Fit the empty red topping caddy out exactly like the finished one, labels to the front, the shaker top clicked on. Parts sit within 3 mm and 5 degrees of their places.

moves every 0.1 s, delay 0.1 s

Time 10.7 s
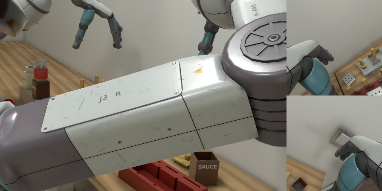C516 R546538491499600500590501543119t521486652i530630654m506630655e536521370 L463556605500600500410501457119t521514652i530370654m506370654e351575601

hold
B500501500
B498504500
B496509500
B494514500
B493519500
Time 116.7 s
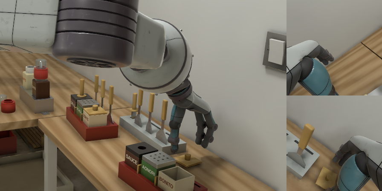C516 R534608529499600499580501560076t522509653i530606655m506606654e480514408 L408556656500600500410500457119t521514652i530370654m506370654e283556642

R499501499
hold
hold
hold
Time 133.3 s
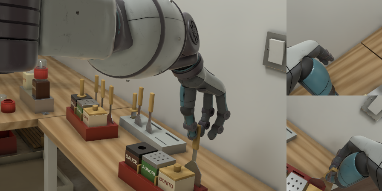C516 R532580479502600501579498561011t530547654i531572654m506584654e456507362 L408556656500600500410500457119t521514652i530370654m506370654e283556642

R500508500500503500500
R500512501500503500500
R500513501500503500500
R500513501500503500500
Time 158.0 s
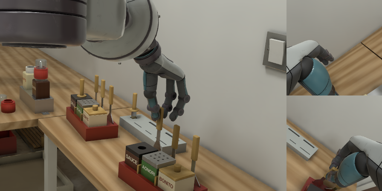C516 R512580506501600502580498561010t530548654i531574654m506583654e466503377 L408556656500600500410500457119t521514652i530370654m506370654e283556642

R500504501500501500500
R500509501
R499513501500502500500
R500513500500502500500
R499512500500502500500
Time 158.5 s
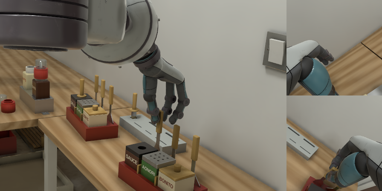C516 R512583507501600502580498559010t530548654i531574654m506583654e467505378 L408556656500600500410501457119t521514652i530370654m506370654e283556642

R500510500500502500500
hold
R500503500
hold
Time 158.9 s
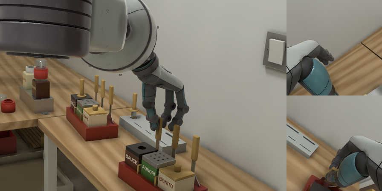C516 R512587507501600502582498557010t530548654i531574654m506583654e468507378 L408556656500600500410500457119t521514652i530370654m506370654e283556642

hold
Rt504492501i500504500
Rt507492500i499504500
Rt507493500i499504500
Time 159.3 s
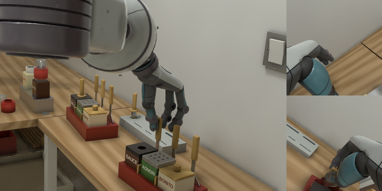C516 R512587507501600502582498557013t532545654i531575653m506583654e468507378 L408556656500600500410501457119t521514652i530370654m506370654e283556642

Rt501492500i499504500
Rt495496500i500504500
Rt494499500i500503501
Rt495502500
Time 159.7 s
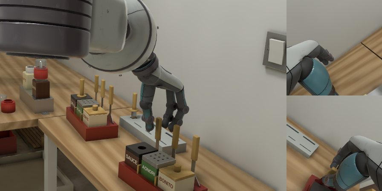C516 R512587507501600502582498557024t534537654i530580653m506583654e468507378 L408556656500600500410500457119t521514652i530370654m506370654e283556642

Ri500500501
Rt499502500
Rt499501500
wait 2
R500492500t492496499i500499500m500497500e499494499
R500484500e498490499
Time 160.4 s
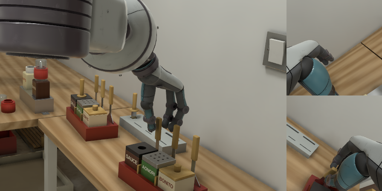C516 R512587507501600502582498557022t529540654i530581655m506583654e468507378 L408556656500600500410501457119t521514652i530370654m506370654e283556642

R500475501e498487498
R500470501
R499463500
R500454500t499500500
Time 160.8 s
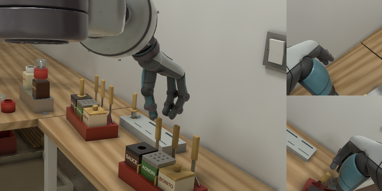C516 R512577507501600502582498557024t522536653i530580655m506581654e467502378 L408556656500600500410500457119t521514652i530370654m506370654e283556642

R500451500e494480496
R500458499
R500480500
R500505500
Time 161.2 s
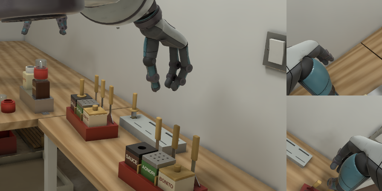C516 R512559507502600502582497557024t521536653i530580655m506580654e464496376 L408556656501600500410501457119t521514652i530370654m506370654e283556642

R501513500
hold
hold
hold
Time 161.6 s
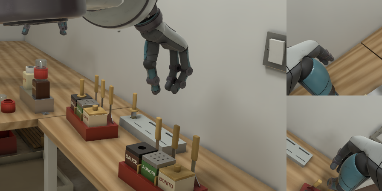C516 R512562507501600502582498557024t521536653i530580655m506580654e465497377 L408556656500600500410500457119t521514652i530370654m506370654e283556642

hold
hold
R501493501t500496500i500504500m500503500
R500486504500501500500m500504500
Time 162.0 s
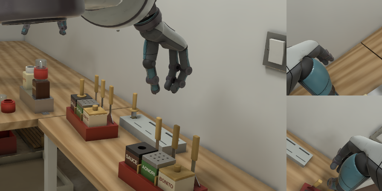C516 R512562507501600502582498557024t521536653i530580655m506580654e465497377 L408556656501600500410501457119t521514652i530370654m506370654e283556642

R496485519500503500500i500504500e507486518
R492494536500506500500
R490504550499508500500
R490513555499509500500e523491557
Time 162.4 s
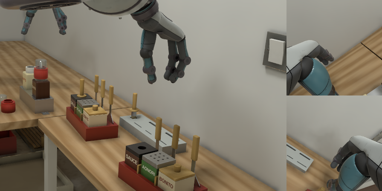C516 R510557516501600502585498553032t521532653i530584655m506584654e467493383 L408556656500600500410501457119t521514652i530370654m506370654e283556642

R489517556499509500500e521491562
R489518555500509500500e518493563
R488517554500509500500e516499566
R488517555500510500500e513501566
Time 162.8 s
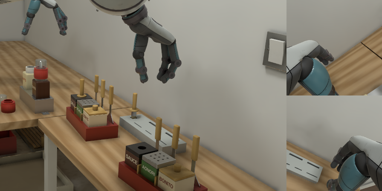C516 R506564538501600501591499541032t521532653i530584655m506584654e476489408 L408556656500600500410500457119t521514652i530370654m506370654e283556642

R488518555500510500500e510504566
R489519555500509500500e506505566
R489517555500509500500e502505567
R489519555500509500500e500508567
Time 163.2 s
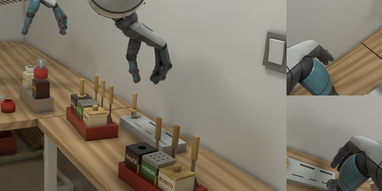C516 R501571560500600500596500529032t521532653i530584655m506584654e480490434 L408556656500600500410500457119t521514652i530370654m506370654e283556642

R489516555500509500500e495509567
R489518554500509500500e493514563
R489520550500508500500e490514561
R491523544500507500500
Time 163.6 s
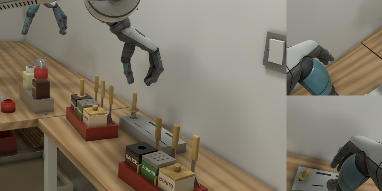C516 R498577579499600500598501518032t521532653i530584655m506584654e479494461 L408556656500600500410500457119t521514652i530370654m506370654e283556642

R494522530500505499500
R497517517500503499500
R499510506
hold
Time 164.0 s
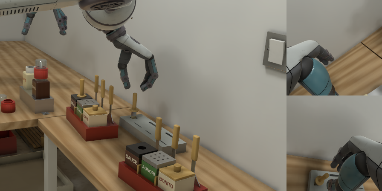C516 R495587593499600499600501510032t521532653i530584655m506584654e476501477 L408556657500600500410500457119t521514652i530370654m506370654e283556642

R500500499
hold
hold
R500505500t500499500i500501500m500501500
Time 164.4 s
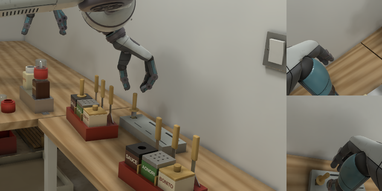C516 R494587593500600499599501510032t521532653i530584655m506584654e476501478 L408556656500600500410501457119t521514652i530370654m506370654e283556642

R500510500
R500517499
R501519500e500508502
R501518499e500507502
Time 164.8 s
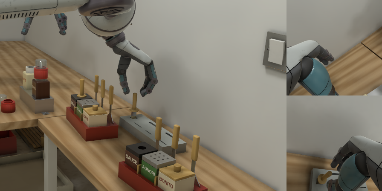C516 R494591593500600499599501510034t521531653i530585655m506585654e476504478 L408556656500600500410501457119t521514652i530370654m506370654e283556642

R500513500501501500500e500505501
R499509499
hold
hold
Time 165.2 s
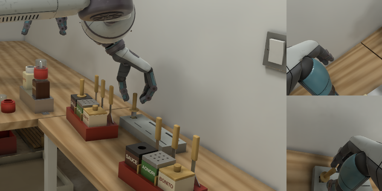C516 R494596593499600500600501509034t521531653i530585655m506585654e476506479 L408556656500600500410500457119t521514652i530370654m506370654e283556642

hold
Rt507506501i500496500
Rt507505501i501496500
Rt506505501i501496500
Rt503508500i501496500
Rt502509499i500496500
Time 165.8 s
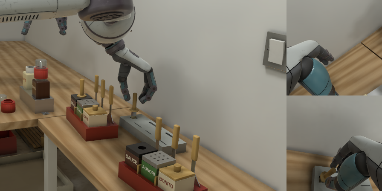C516 R494596593499600500600501509028t527536654i530582655m506585654e476506479 L408556656500600500410501457119t521514652i530370654m506370654e283556642

Ri500496500
Rt501504500i500495500
Ri500495499
Rt501503500i499494499
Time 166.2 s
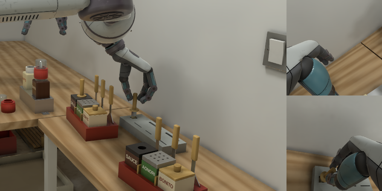C516 R494596593499600500600501509017t529544654i531577655m506585654e476506479 L408556656500600500410501457119t521514652i530370654m506370654e283556642

Rt501505499i499493499
Ri499494499
hold
Rt501504498
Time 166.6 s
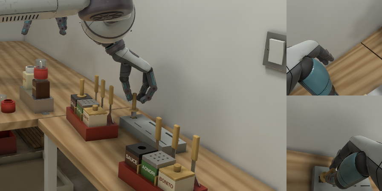C516 R494596593499600500600501509016t529544654i530575655m506585654e476506479 L408556656500600500410501457119t521514652i530370654m506370654e283556642

R500496500
R500489500
R500481499
R500475497
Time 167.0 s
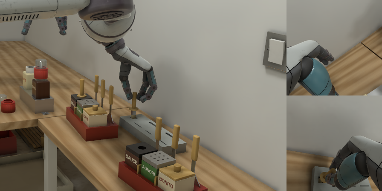C516 R495594593499600500600500509016t530543654i530574655m506585654e476505479 L408556656500600500410500457119t521514652i530370654m506370654e283556642

R501474487e502481486
R502474471
R503478457
R504482448e510485448
